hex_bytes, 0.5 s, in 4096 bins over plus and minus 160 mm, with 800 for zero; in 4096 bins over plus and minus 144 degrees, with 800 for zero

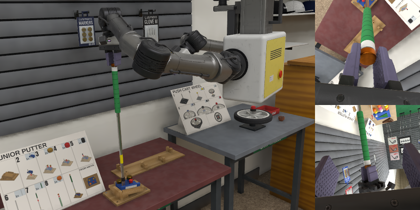R 36 210 1321, -72 59 -35, 43 0 -90, 94. L -180 165 1248, 0 100 0, -93 0 37, 22. Base. Camera 774, -1 27 96, 100 4 0

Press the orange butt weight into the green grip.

80080080080080080000080B7FE886800800800FEB800800800
